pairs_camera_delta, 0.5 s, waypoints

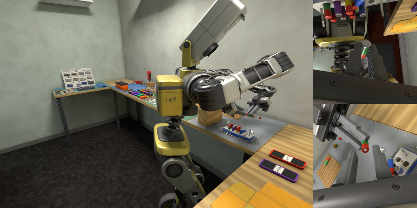R 482 43 859, 89 34 31, 0 68 -73, 26. L 540 56 883, -72 64 -27, 34 -2 -94, 12. Base. Camera 498, -4 -94 -33

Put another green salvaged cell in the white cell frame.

R: position x=+23 y=+9 z=+9 rotation rx=-0.4 ry=+0.0 rz=+0.3 | L: position x=+0 y=+0 z=+0 grip=-12 | base forward=+0 left=+0 turn_left=+0.0
